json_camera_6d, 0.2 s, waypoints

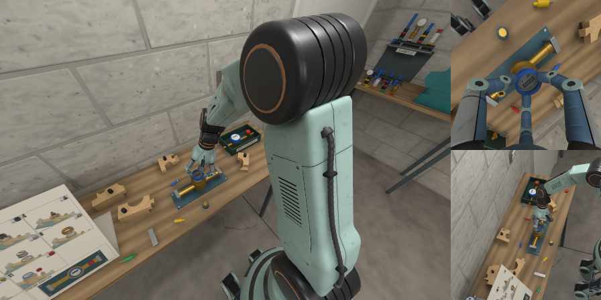R -107 94 667, -27 75 61, -83 -50 25, 39, tips 0 -25 144, 26 15 147, -23 14 144. Base. Camera 655, 0 -69 -73
{"arm": {"position": [-0.107, 0.094, 0.667], "rotation": [-0.489, 0.440, -0.753, -0.831, -0.499, 0.247], "gripper": 0.039, "thumb": [0.000, -0.025, 0.144], "index": [0.026, 0.015, 0.147], "middle": [-0.023, 0.014, 0.144]}, "base": [0.000, 0.000, 0.000]}

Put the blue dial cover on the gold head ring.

{"arm": {"position": [-0.107, 0.098, 0.672], "rotation": [-0.489, 0.440, -0.753, -0.831, -0.499, 0.247], "gripper": 0.024, "thumb": [0.001, 0.003, 0.130], "index": [-0.019, -0.008, 0.109], "middle": [0.013, -0.007, 0.119]}, "base": [0.000, 0.000, 0.000]}
